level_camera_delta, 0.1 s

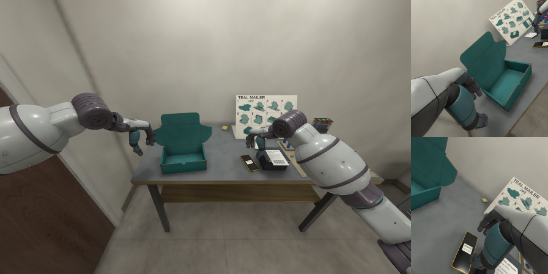R 250 457 547, -2 100 3, -21 -3 98, 62, tips 21 17 153, 30 99 154, 6 99 154. L -269 383 481, 2 100 2, -30 2 -95, 50, tips 21 -23 153, 30 -93 155, 6 -93 155. Base. Head 0 34. Camera 560, 0 57 82, 100 0 0

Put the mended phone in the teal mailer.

R504503496498499498501t500500500i500500500m500501500 L500500500500500500499t500501500i500500500m500500500 B500500500 E499500
